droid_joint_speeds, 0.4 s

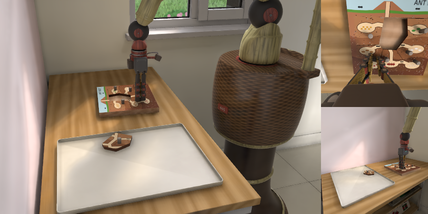R joints 28 18 41 96 0 24 -14, 470 -235 50, 0 0 -100, -25 -97 0, 13. Torso joints 249. Base. Camera 1025 872 594, -46 -77 -44, -86 51 1

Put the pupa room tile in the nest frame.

[0.00, 0.00, 0.00, 0.00, 0.00, 0.00, 0.00, 0.76, 0.000, 0.000, 0.000, 0.000]
